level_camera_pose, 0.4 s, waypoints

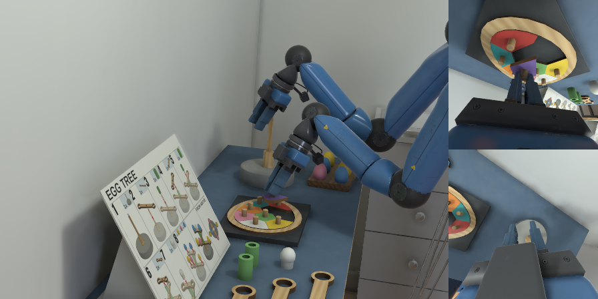R 121 482 1923, -46 88 8, -41 -30 86, 28. L 157 600 1682, -47 86 -18, 36 0 -93, 12. Base. Camera 686, 1 28 96, 100 -5 0
R530620731454588508459470586028 L539650671453586482536500407012 B500500500

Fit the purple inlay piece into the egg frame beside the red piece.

L539656671453586482536500407000
